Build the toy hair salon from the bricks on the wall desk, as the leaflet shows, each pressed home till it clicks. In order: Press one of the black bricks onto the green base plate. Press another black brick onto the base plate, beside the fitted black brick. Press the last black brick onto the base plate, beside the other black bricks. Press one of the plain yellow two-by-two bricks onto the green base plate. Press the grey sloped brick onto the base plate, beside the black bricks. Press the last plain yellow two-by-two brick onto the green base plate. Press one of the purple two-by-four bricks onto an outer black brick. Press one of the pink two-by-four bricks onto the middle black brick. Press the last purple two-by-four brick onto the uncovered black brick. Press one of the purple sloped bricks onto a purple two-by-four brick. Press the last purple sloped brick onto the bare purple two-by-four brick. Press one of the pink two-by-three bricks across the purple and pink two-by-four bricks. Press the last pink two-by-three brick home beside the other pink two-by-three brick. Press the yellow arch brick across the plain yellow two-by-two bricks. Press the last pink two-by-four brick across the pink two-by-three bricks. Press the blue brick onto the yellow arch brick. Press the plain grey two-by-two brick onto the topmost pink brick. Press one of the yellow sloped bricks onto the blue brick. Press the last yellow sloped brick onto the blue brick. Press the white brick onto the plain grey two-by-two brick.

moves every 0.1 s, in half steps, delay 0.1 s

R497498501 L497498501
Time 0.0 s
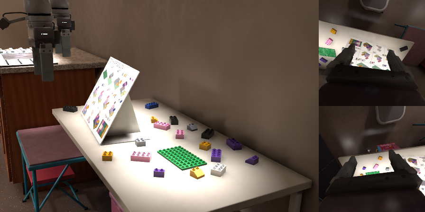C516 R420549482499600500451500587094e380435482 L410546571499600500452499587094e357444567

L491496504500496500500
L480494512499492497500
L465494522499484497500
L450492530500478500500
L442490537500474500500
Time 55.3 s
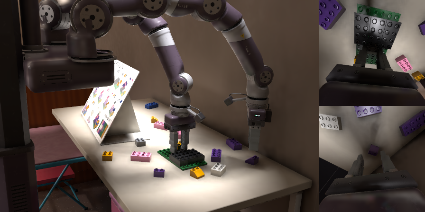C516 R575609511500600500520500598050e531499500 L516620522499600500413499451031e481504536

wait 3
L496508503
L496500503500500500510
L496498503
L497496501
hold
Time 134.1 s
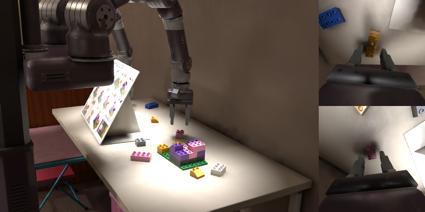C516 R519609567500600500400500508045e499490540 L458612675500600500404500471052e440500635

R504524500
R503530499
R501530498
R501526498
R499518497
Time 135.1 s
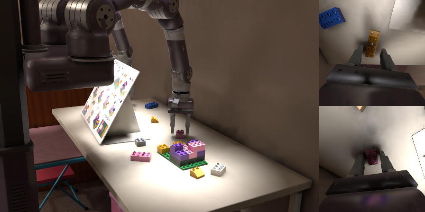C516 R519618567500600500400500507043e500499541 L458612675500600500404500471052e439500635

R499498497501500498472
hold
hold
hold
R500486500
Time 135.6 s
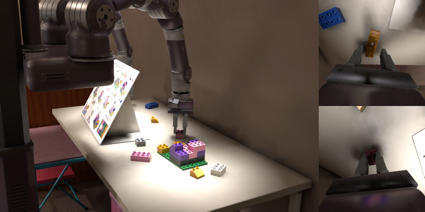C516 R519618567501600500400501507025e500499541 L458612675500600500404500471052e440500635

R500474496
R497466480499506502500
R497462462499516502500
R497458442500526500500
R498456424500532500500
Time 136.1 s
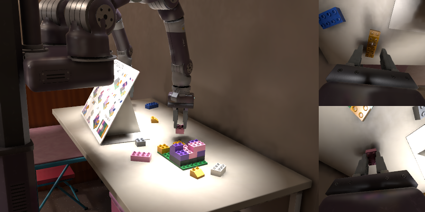C516 R519611562500600500401500515025e500491539 L458612675500600500404500471052e439500635

R497456417499534502500
R497458417499534502500
R496460418497536501500
R497460417498536499500 L501498498
R495466416500534500500
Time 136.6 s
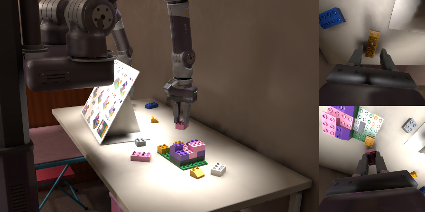C516 R519600542500600500410500543025e503476527 L458612675500600500404500471052e439500635

R496474418499534502500
R497484417499536502500
R497494417498536499500
R497504417498536499500
R496510418500534500500
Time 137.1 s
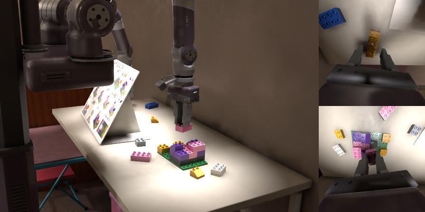C516 R518594518501600500431500573025e506469513 L458612675500600500404500471052e440500635

R497512430500530500500
R499514447500522500500
R501512464500514500500
R500510479500508500500
R498508490
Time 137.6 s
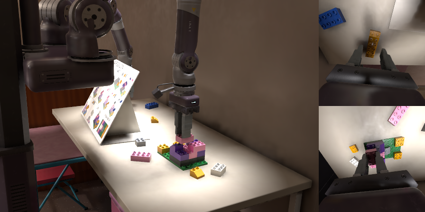C516 R517598504500600500448500586025e511471502 L458612675500600500404500471052e440500635

R500506496
R501504498
hold
hold
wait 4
R496506498
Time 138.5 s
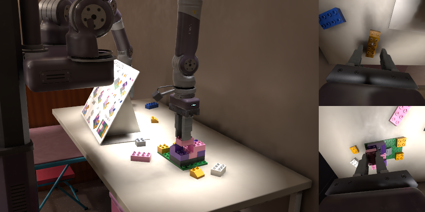C516 R517600503500600500449500586025e512473501 L458612675500600500404500471052e440500635

R496514498
R498520499
R498520499 L499500497
R498518499 L499510497500504500500
R500514500 L500522496500506500500
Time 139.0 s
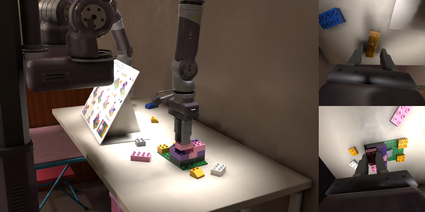C516 R517603504500600500449500586025e514476502 L458612675500600500404500471052e440500635

R500510500 L498530495500504500500
R498508499 L499530497
L499524497
R498504499 L499518497
L499510497
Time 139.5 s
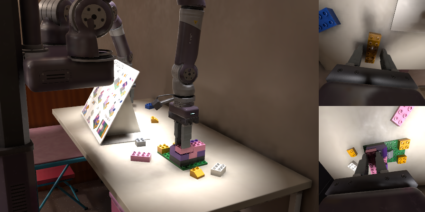C516 R517606504500600500449500586025e515479502 L458620675500600500404500473052e440507636

hold
hold
hold
R498500499500500500510 L500498500500502500460
R498498499500500500506 L500498500500502500460
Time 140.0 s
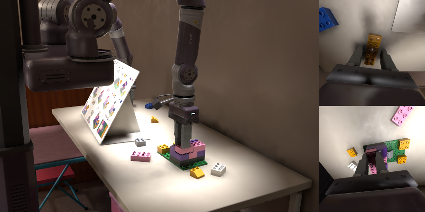C516 R517606504500600500449500586026e515479502 L458621675500600500404500474049e440509636

R499490497 L499496497500500500466
R501482498
R506484501
R511490506 L498498499
R509496505
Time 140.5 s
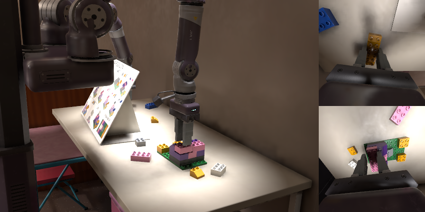C516 R518603505500600500449500586031e514477502 L458621675500600500403500474031e440508636

hold
hold
R499498497500500500482
hold
R499500497
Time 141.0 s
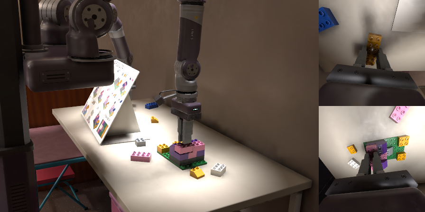C516 R519603505500600500449500586013e514476503 L458621675500600500403500474031e440509636

R499508497
R499514497 L499498497
R501518498
R498518499
R499520497
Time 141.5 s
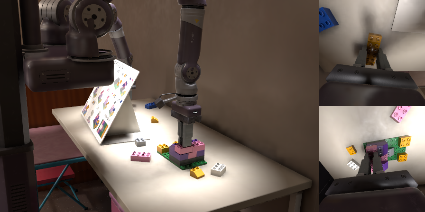C516 R519606505500600500449500586013e515479503 L458621675500600500403500474031e440509636

R499522497
hold
R499520497
hold
hold
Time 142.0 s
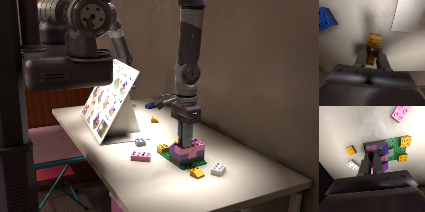C516 R519606505500600500449500586013e515480503 L458621675500600500403500474031e440509636

hold
hold
L503496499
hold
L504498497
hold
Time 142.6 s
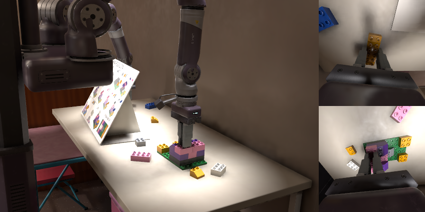C516 R519606505500600500449500586013e515480503 L458621675500600500403500474031e440509636

hold
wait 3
R499506497
R499490497 L501494498
R500468500 L501484498
R498452499501500498537 L500476496
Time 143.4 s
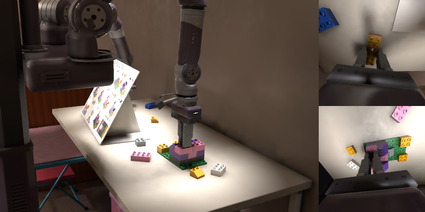C516 R519606505500600500449500586013e515479503 L458621675500600500403500474031e440509636

R491462491500494500500 L514472482
R484486478500488500500 L534472466
R479504466500482500500 L559476445
R472514455500476500500 L575478427
R460520447500472500500 L579480420
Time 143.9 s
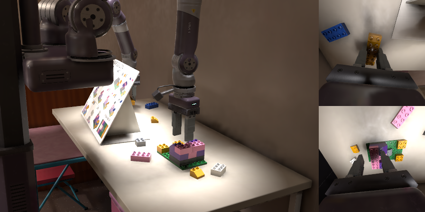C516 R517599502500600500442500581050e512472499 L466615668500600500403500474031e446501632

R453524443500470500500 L575482415
R449526443498470499500 L571482413
R450526446498472499500 L568484411498502499500
R452524454499480502500 L566486411498512499500
R457522461499486502500 L563488407498526499500
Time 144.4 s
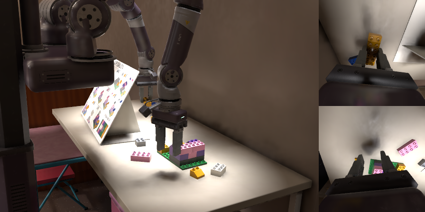C516 R505606487500600500422500563050e514479487 L486610646499600501403500475031e460493619

R474512477498492499500 L556490403498544499500
L552492403498560499500
L547494403498568499500
L542496400498568499500
L538498395498568499500
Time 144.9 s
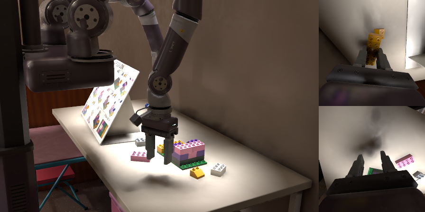C516 R499609482500600500418500557050e515484481 L501608620500600501402500518031e471489602

L533498395500570500500
L530498393500570500500
L523498392498568499500
L518498390498560499500
L514498389498548499500
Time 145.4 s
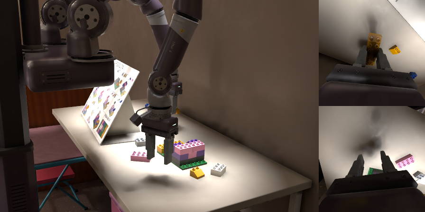C516 R499609482500600500418500557050e515483481 L510607592500600501432499573031e478488583

L509498389498528499500
L504500391
L499500388
L494502388
L491504389
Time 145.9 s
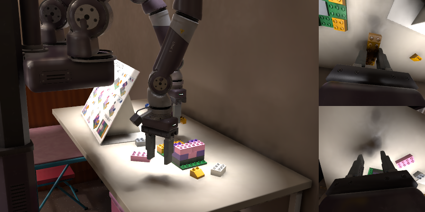C516 R499609482500600500418500557050e515483482 L513607562501600501450499587031e480487562

L489504392
L487508409
L488512430497500501500
L491514454
L494512477
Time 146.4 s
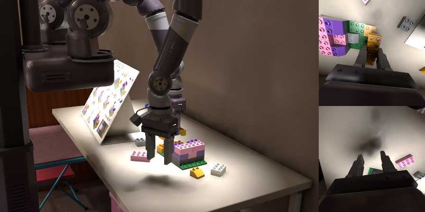C516 R499609482500600500418500557050e515483482 L510609536500600501450499587031e478490545

L496508491
L497506496
hold
hold
hold
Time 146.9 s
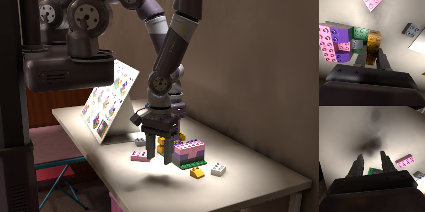C516 R499609482500600500418500557050e515483482 L510612532500600500450500587031e478492543

hold
hold
L496500503
R496498503 L494500503
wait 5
L497504501
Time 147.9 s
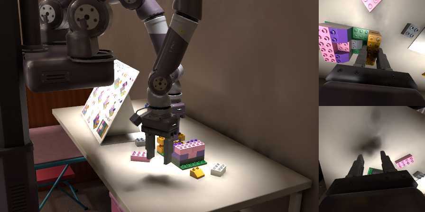C516 R499609482500600500418500557050e515483482 L509612533500600500450500587031e478492543

L497508501
L500508500
L498508499
L497506501
L497504501
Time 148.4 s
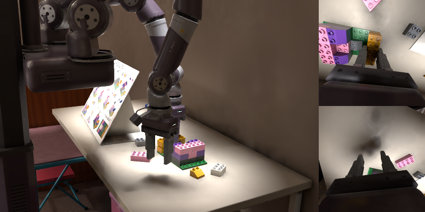C516 R499609482500600500418500557050e515483482 L509614533500600500450500587031e479494543

hold
R499500502 L497504501500502500500
hold
hold
L497510501
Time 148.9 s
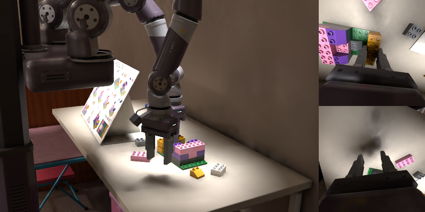C516 R499609482500600500418500557050e515484482 L509614533500600500450500587031e479495542

L497518501
L497518501
L496520503
hold
hold
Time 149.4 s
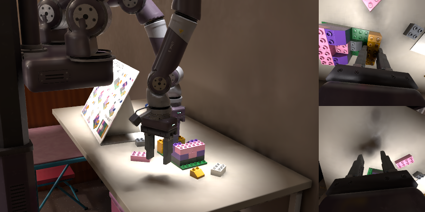C516 R499609482500600500418500557050e515484482 L509615533500600500450500587031e479496542

hold
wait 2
L496510503
L496502503500500500510
L496498503
L497498501
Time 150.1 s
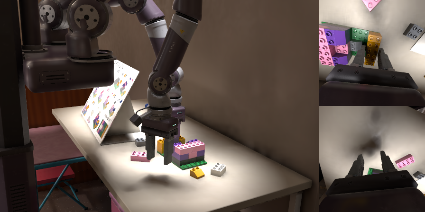C516 R499609482500600500418500557050e515484482 L509615533500600500450500587041e479495542

hold
L496494500
R497498501 L497478501
R496498503500500500534 L499460506500500500505
R492500516500494500500 L495448531
